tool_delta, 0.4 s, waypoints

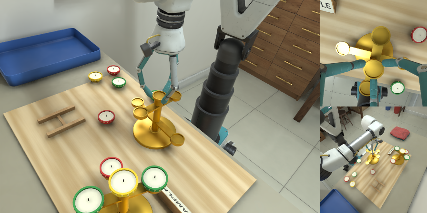R 44 405 496, 0 100 0, -42 1 91, 36, tips 0 -24 199, 21 12 199, -21 12 199. Base. Camera 572, 7 67 74, 99 -11 0

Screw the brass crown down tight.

R500500501500500625484t500510498i486493496m513490496 B500500500
